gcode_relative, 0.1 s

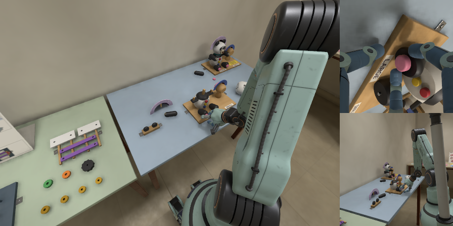R 320 -257 37, 62 0 -78, 78 1 62, 37, tips 0 -27 147, 23 13 146, -23 13 146. Base. Head -31 52. Camera 37 171 675, 53 -32 -79, -51 -86 0

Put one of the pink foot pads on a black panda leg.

G91 G1 X-1.2 Y-0.2 Z-0.1 A0.0 B0.0 C0.0 S38.0
